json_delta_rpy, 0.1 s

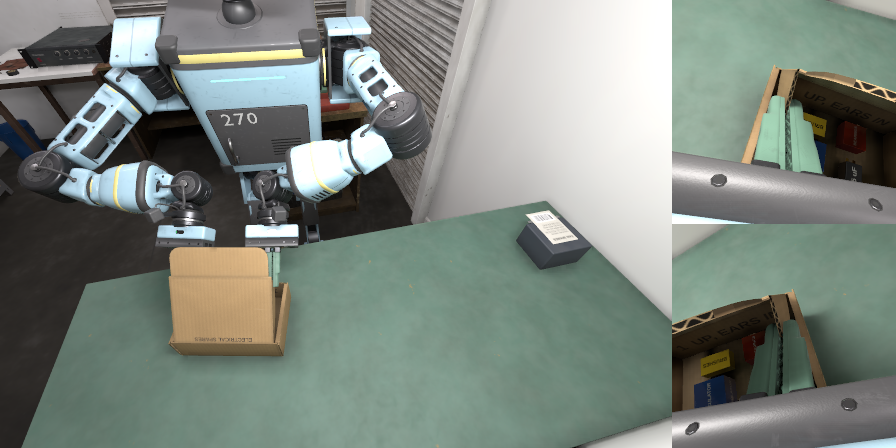R 499 -174 144, 82 -14 -56, -23 -97 -8, 2. L 521 25 145, 84 -6 -55, -2 -100 9, 2. Base. Camera 884 132 701, -68 6 -73, 11 99 -1

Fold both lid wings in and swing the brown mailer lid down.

{"right": {"position": {"x": -5.5, "y": 0.4, "z": -10.9}, "rotation": {"roll": -1.7, "pitch": -5.1, "yaw": 0.6}, "grip": 0.00}, "left": {"position": {"x": -5.0, "y": 1.1, "z": -11.1}, "rotation": {"roll": 0.1, "pitch": -5.3, "yaw": -0.6}, "grip": 0.00}}
